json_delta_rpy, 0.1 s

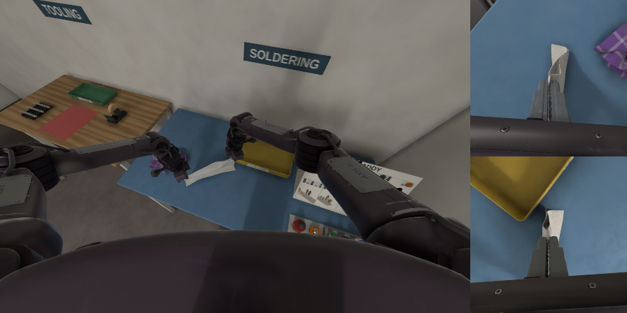R 575 13 135, 13 8 -99, -91 -39 -15, 2. L 464 250 131, 7 -3 -100, 91 41 5, 2. Base. Head 0 57. Camera 128 5 844, 54 0 -84, 0 -100 0

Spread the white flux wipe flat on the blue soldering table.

{"right": {"position": {"x": -11.7, "y": -4.7, "z": -8.9}, "rotation": {"roll": 0.1, "pitch": -1.0, "yaw": -0.1}, "grip": 0.01}, "left": {"position": {"x": -10.1, "y": -4.9, "z": -8.9}, "rotation": {"roll": 0.6, "pitch": -1.2, "yaw": -0.3}, "grip": 0.03}}
